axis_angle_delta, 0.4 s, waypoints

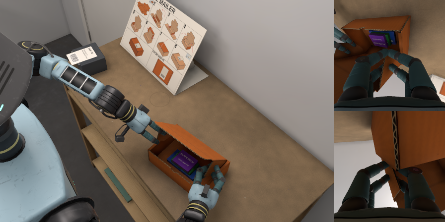R 501 -138 107, 86 50 -14, -48 87 11, 0, tips 19 -6 130, 19 7 131, -19 8 131, -19 -6 130. L 441 64 124, 47 -41 -78, 8 90 -43, 0, tips 19 3 127, 19 -8 131, -19 -9 130, -19 6 129. Base. Camera 83 -454 1018, 39 50 -77, 79 -61 0

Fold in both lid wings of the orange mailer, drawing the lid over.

right position: 0.0 0.1 0.0; rotation: 0.44 0.10 0.89 0.2; thumb: 0.0 0.6 -0.2; index: 0.0 -2.0 -1.2; middle: 0.0 -1.9 -1.1; ring: 0.0 1.3 -0.6
left position: 0.1 0.0 -0.2; rotation: 0.23 0.33 -0.92 0.4; gripper: 2.3; thumb: 0.0 1.6 0.4; index: 0.0 -1.2 0.0; middle: 0.0 -1.1 0.0; ring: 0.0 1.8 0.3
base: 0.0 0.0 0.0
